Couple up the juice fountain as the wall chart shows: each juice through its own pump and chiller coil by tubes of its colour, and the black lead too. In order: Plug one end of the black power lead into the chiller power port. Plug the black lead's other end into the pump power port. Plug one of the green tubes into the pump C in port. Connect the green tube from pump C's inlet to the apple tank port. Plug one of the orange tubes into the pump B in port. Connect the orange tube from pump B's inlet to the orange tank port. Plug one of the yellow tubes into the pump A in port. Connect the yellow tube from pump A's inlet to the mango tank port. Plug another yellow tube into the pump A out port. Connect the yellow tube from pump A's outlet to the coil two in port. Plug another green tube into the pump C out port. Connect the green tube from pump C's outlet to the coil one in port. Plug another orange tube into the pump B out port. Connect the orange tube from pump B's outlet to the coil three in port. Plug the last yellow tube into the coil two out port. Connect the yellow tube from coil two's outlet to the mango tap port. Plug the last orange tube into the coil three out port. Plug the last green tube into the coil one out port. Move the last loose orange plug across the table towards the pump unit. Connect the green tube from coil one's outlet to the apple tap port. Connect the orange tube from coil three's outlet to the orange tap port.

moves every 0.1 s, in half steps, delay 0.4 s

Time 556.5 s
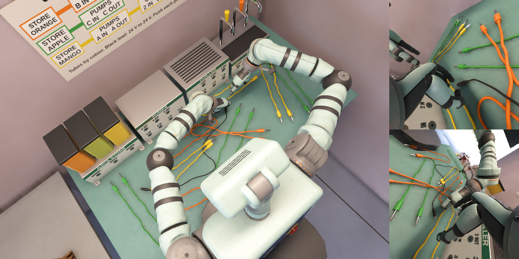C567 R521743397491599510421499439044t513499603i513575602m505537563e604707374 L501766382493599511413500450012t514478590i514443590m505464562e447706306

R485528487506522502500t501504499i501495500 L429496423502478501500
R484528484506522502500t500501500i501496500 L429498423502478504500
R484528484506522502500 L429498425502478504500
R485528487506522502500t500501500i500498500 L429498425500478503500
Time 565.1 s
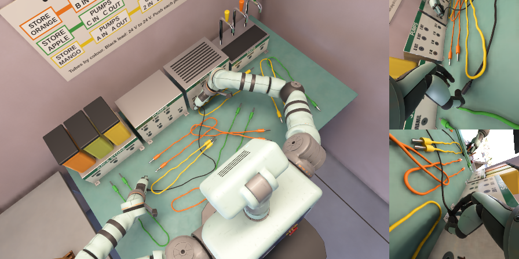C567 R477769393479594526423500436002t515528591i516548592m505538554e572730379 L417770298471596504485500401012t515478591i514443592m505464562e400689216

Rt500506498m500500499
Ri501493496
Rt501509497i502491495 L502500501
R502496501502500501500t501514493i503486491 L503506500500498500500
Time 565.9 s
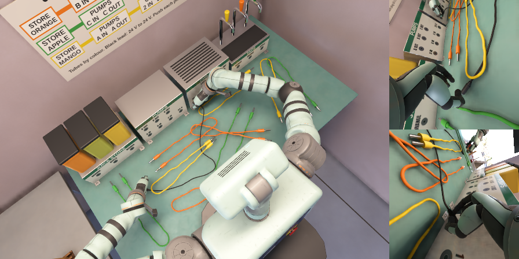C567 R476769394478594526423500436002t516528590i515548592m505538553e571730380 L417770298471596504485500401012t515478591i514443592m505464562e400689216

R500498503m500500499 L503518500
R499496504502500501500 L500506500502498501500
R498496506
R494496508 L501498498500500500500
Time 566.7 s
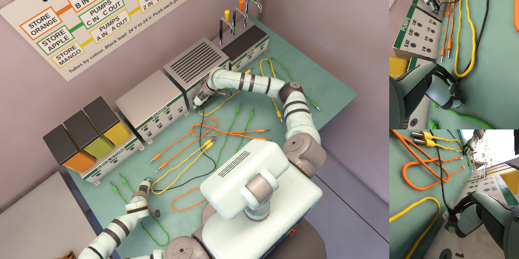C567 R476769395477593528424501435001t516529590i516548592m505538553e571731379 L417779298470595504486500401012t515478591i514443591m505464562e398695218

R493496515 L500500503
R495498512
hold
hold
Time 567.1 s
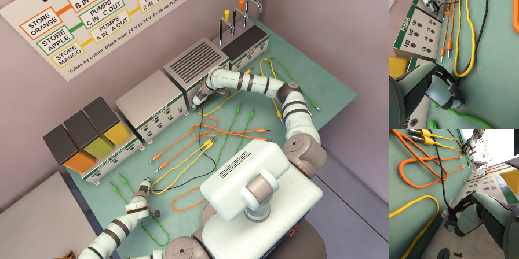C567 R474769396477593528424500435000t518530590i516548592m505538552e569731379 L417779297471595504486500401012t515478591i514443591m505464562e398695218

R501498506t499509495i502489494 Lt500495500i500505500
R504498501t500501500i500499500
R504498501t500499500i500501500
Rt500499500i500501500 Li500505501
Rt500498500i500501500
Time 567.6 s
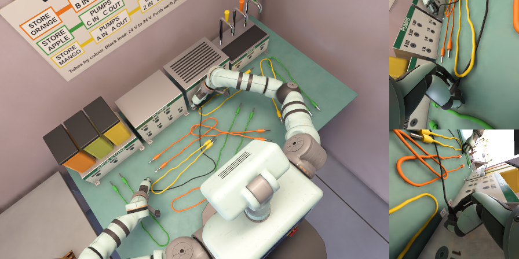C567 R474769396477593528424500435000t519530590i516548592m505538552e568731379 L417779298471595504486500401012t514478591i514443591m505464562e398695219

R501494498t500497500i500502499 L501496496t500498500i500505501
R503486497t498491501i499508499m500499504 L499486492t500498500i500505500
R508476494t497493501i499508499m500500505 L500476484500502500500t500501499i500501499
R522460490498500499500t497497500i499505500m500500506 L504468461500512500500t501498498i501503497m500500499
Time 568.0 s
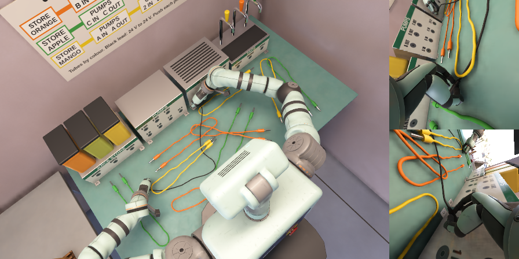C567 R474769397477593528424500435003t519529590i515550593m505538552e569731380 L417779298471595504486500401005t514473591i515448591m505464562e398695219

R539448488494500498500t498500500i500501500m500500505 L508464437500522500500i501503497m500500497
R559448489491500495500t498500500i500499500m500500504 L510464422500530500500t501496498i501504498
R577454492489500491500t499500500m500500503 L513462425498532499500t500496498m500500497
R585456492488500490500 L519452464500532500500t500495498i501504498m500500497
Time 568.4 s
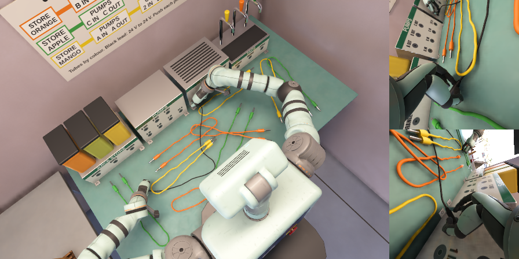C567 R474767397477593528424500435010t518523591i515555592m505537554e570729380 L417777297471596504486500401003t514473591i515452593m505464562e399693216

R586458494486500491500 L525444510500534500500i501505497
R585458495485500490500 L526442550500530500500t500495498m500500497
R583458494486502488500 L528444576501526498500t501493497i501507497
R576462493488502490500 L534452588500522500500t500494498i500506498m500500498e462486586
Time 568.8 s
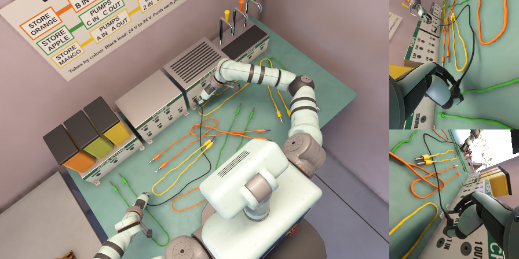C567 R485757394479595524424500435013t515522591i514558592m505537561e581721381 L418770283472595509468500405002t515473590i516452591m506464559e408683198

R566466493489500491500 L535462592500520500500t500495498i500505498m500500498
R548474496492500494500 L538478594500516500500t500496499m500499498
R528484497494500498500 L540492596501512498500t501495498
R514492499 L540504596503510500500t501494498i501506497m500499499
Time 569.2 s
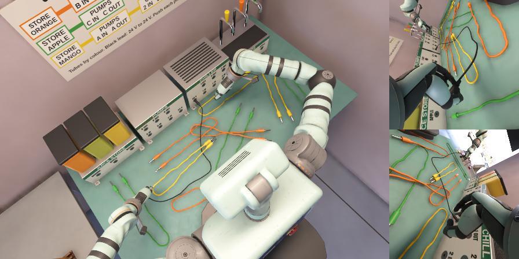C567 R506747392487598515423500436013t515522591i514557592m505537562e595710378 L424756291475595517445500416002t515472590i516453591m506464555e407680202

L541512594503510500500t501493497
L541516594503508500500i502507496
L541516594503506500500t501492497i502508496
L541516594503508500500i501508496e522514604
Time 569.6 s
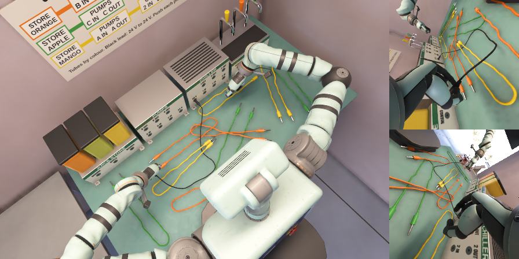C567 R516742391491599509423499437013t515522591i514557592m505537562e602703375 L433752312477596519435500424002t515472590i515453591m506463553e400678227

L543518593503508500500
L543520593502508501500
L543522593503508500500
L544524591503508500500
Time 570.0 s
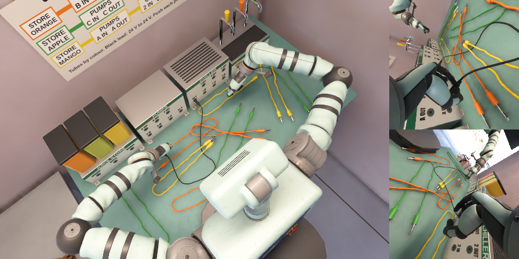C567 R517742392491599509423499437013t515522591i514557592m505537562e603703375 L442755334479596520430500429002t515472590i517453592m506462553e400682253

L543528586503508500500
L541528581503508500500
L535526573503506500500
L520522551503504500500
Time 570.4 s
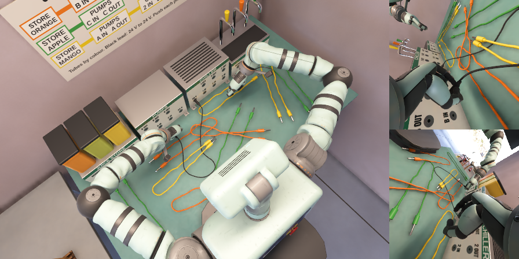C567 R517742392491599509423499437013t515522591i514557592m505537562e603703375 L452760356480596522425500434002t515472590i515453592m506462553e409686275

L504516529
L498506512
L497500500
L498498499t501494497i501507496
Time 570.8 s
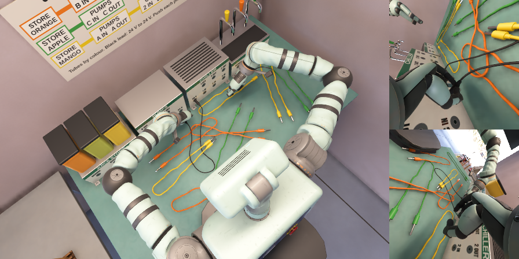C567 R517742392491599509423499437013t515522591i514557592m505537562e603703375 L461766372482596523421500438002t515472590i515453592m506462553e420697290

Lt501496499i501505498
L498498499t501497499i501504498m500500501
L494500501
L492502504500498500500
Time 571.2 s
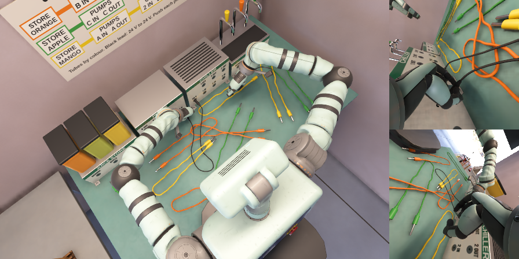C567 R517742392491599509423499437013t515522591i514557592m505537562e603703375 L462769379482596523421500439002t515472590i515453592m506462553e423701293

L491500505m500500501
L489498507
L492498506500500503500
L493496505
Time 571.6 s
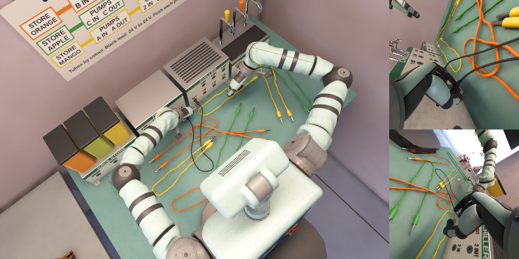C567 R517742392491599508423499437013t515522591i514557592m505537562e603703375 L462769379482595524421500439002t515472591i516453592m506462553e423702293

L495492503
L497492500t500495498i501505498
L496494499i501505497
Lt500494497i501506496m500500499
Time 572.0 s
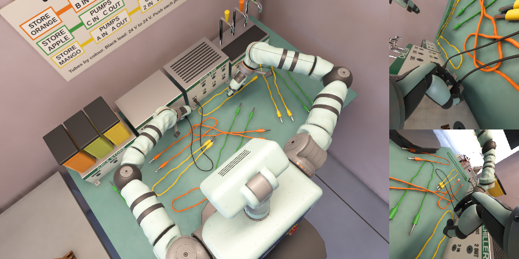C567 R517742392491599508423499437013t515522591i514557592m505537562e603703375 L460770381481595523421499439003t515473591i516453592m506462554e424704294

L498496499t500493497i501507496
Lt500492497
Li501508496m500500499
Lt500489495i501510494
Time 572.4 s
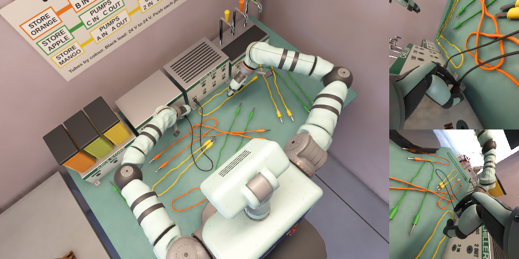C567 R517742392491599509423499437013t515522591i514557592m505537562e603703375 L460769381481595523421499439003t516473591i516453592m506462554e424704294

Lt501484491i503516489m500500501
L498496499502500501500t501481489i502518487m500500501
Lt501480488m499500500
L497496500504500501500i503518486m500500499
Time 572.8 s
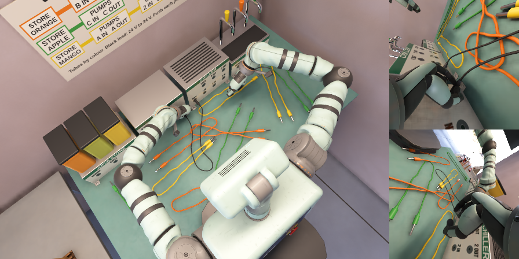C567 R517742392491599509423499437013t515522591i514557592m505537562e603703375 L459769382481595523421499439002t516472590i516453592m506462553e424704294

L496496499504498501500
L496496499
L495496503502500501500
L493496505
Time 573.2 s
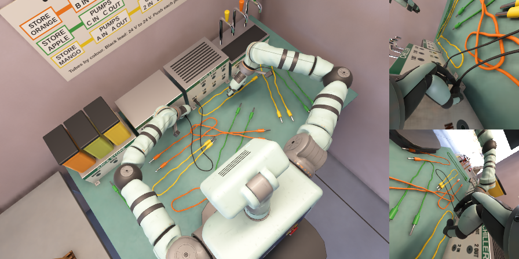C567 R517742392491599509423499437013t515522591i514557592m505537562e603703375 L459769382480595524421499439002t516472590i516453592m505462554e424703294

L489494507
L488494508
L487496510
L485496511
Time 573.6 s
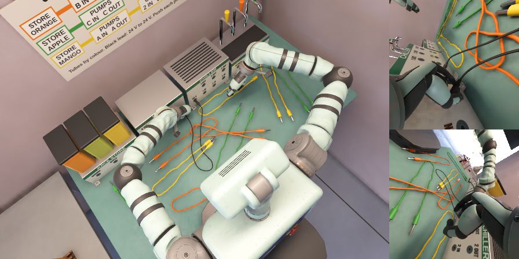C567 R517742392491599509423499437013t515522591i514557592m505537562e603703375 L459769382479594526421499438001t516471590i516453592m506462553e424703294

L484494510
L484494510
L484496510
hold
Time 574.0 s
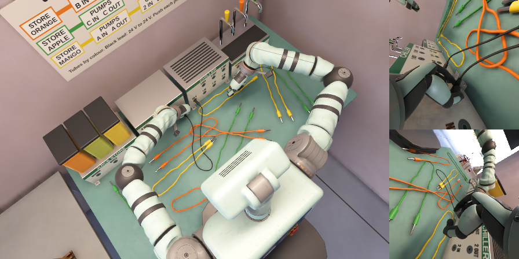C567 R518742391491599509423499437013t515522591i514557592m505537562e603703375 L459769383479594526421499439001t518471590i516453592m506462553e425704294

hold
hold
hold
L494496498t498487493i502514491
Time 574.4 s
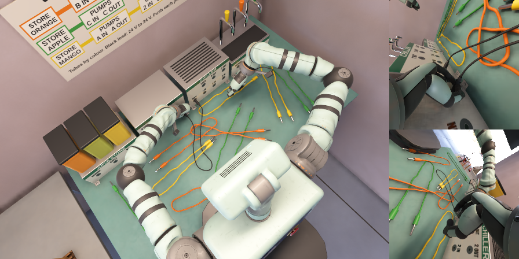C567 R518742391491599509423499437013t515522591i514557592m505537562e603703375 L458769384479594526421500439000t520471590i516453592m506462553e426705294

L497496495t499496498i500505498
L497498495t501501500i500499500
Lt501501500
Lt500502500i500499500
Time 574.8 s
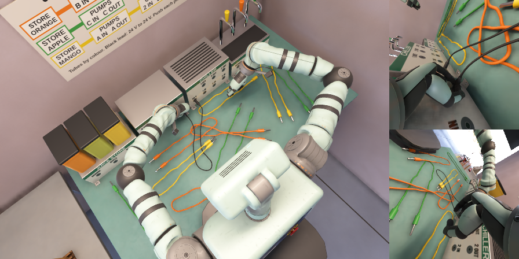C567 R517742391491599509423499437013t515522591i514557592m505537562e603703375 L458769384479594526421500439000t520471590i516453592m506462553e426705295

L498496496t500502500i500498500e502492504
L501484496t498507500i499493499m500501502
L501472490t496507501i499490499m500500505
L490466471498500499500t496504500i499493499m500500505
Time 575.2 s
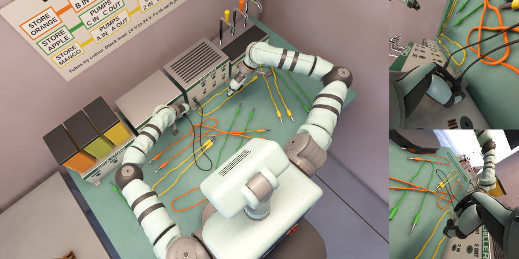C567 R517742392491599508423499437013t515522591i514557592m505537562e603703375 L458769384479594526421500438003t520472590i516451592m506462553e425704294

L474464450497500497500t496501500i499498500m500500505
L454474433495498496500m500500504
L440484422494498495500m500501504
L436490418494500495500e444490427
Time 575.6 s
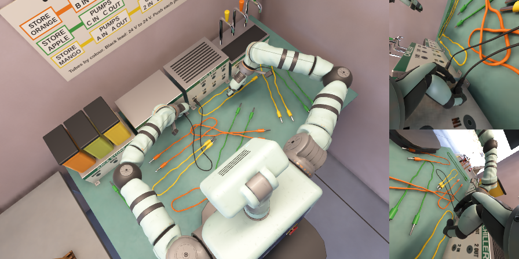C567 R517742392491599508423499437013t515522591i514557592m505537562e603703375 L458766383479594526421500438011t518478590i515445592m506463555e424701294

L436494418494500495500e449494424
L436494418492498494500e454500420
L433492418492498494500e461502418
L433492418492500494500e467502418
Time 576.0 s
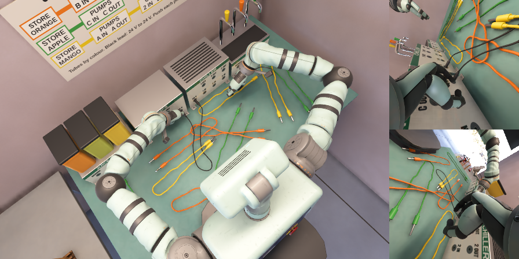C567 R517742392491599508423499437013t515522591i514557592m505537562e603703375 L449761370481595523422500437013t515479590i514442592m506463561e413695282

L434494417492500494500e473504417
L434494417494500495500e478502420
L433492418494500495500e486496420
L434492419492498494500
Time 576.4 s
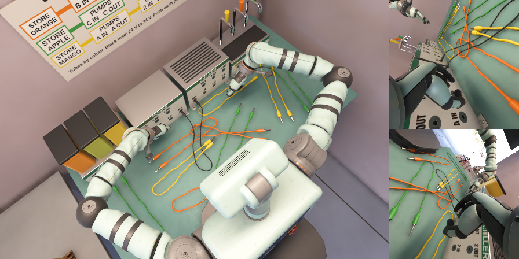C567 R517742392491599508423499437013t515522591i514557592m505537562e603703375 L434760352485597519423500437013t515479590i514443592m506464562e402694264

L436494418492498494500
L436494418494500495500
L434492419494500495500
L438494425494498495500
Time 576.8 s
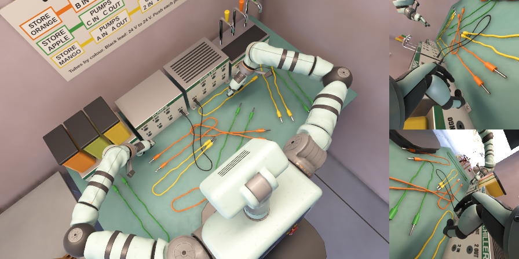C567 R517742392491599508423499437013t515522591i514557592m505537562e603703375 L421759336488598516423501437013t515479590i514443592m506464562e397694245

L446496434495498496500
L461494450494500498500
L477496468e503490487
L490496487
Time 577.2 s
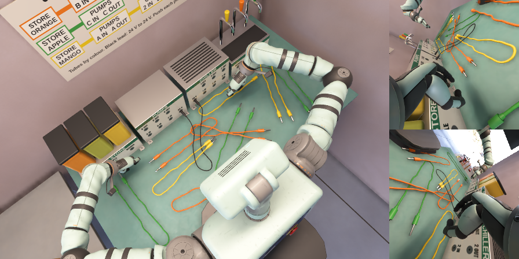C567 R517742391491599508423499437013t515522591i514557592m505537562e603703375 L405757316493599511423501436013t515479590i514443592m506464562e397694229

hold
hold
hold
Lt500502504i500497505m500500504
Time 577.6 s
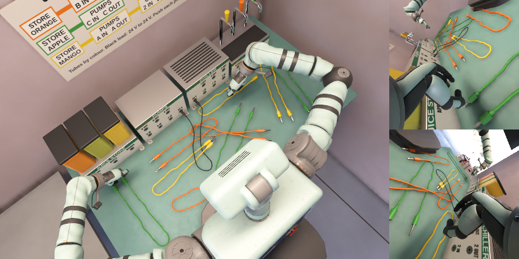C567 R517742391491599509423499437013t515522591i514557592m505537562e603703375 L396757305495600508424501435013t515479590i514443592m506464562e398692222

Lt500510511i500487512m499498518
Lt501523514i501476513m498480536
Lt499526509i503476507m498453537
Lt499521502i504483500m499455523
Lt498511499m500466507
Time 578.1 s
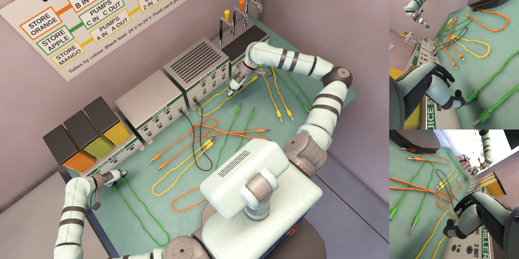C567 R517742391491599509423499437013t515522591i514557592m505537562e603703375 L396757304495600507424501435015t515480592i514440595m506464565e398692222

Lt499505499m500484500
hold
hold
Lt500501500
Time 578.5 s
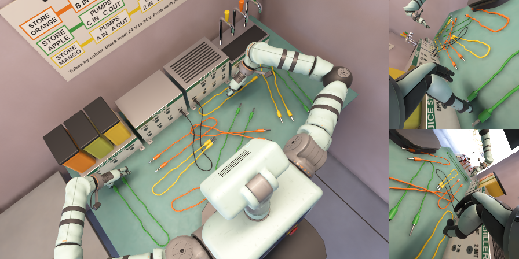C567 R517742391491599509423499437013t515522591i514557592m505537562e603703375 L396757305495600507424501435077t514507604i517413605m503421606e398692222

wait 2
L501500498t500491501i500505500m500505500
L501504498t500487501i500511500m500511500
L501504498t500487501i500510500m500512500
L501504498i500507499m500512500
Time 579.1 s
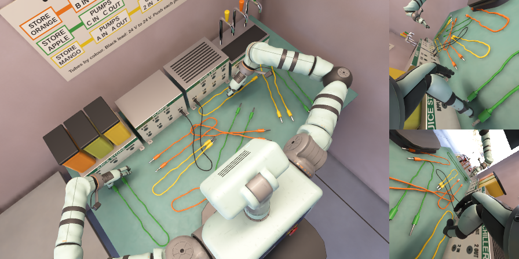C567 R517742391491599509423499437013t515522591i514557592m505537562e603703375 L396757305495600507424501435081t513511603i518412605m503411605e398692222

L501504498t500492500i500508499m500512500
L501504498t500498499i500511500m500512500
L501508498t499499498i500512500m500512500
L501512498t499494499i500512500m500512500
